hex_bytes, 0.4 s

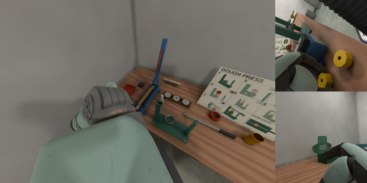R 502 451 -256, 38 47 80, 89 -43 -17, 81, tips 13 -10 103, 18 89 104, 3 90 105. L -112 630 436, 16 96 23, -83 0 56, 29, tips 12 -17 105, 18 -59 105, 3 -57 105. Base. Head 68 46. Camera 644, -5 74 67, 100 7 0

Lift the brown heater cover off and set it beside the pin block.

8008008008008008000008008008008008008008008008007157D95798008008009577FF7BA80080082D80180C820801800800800800800
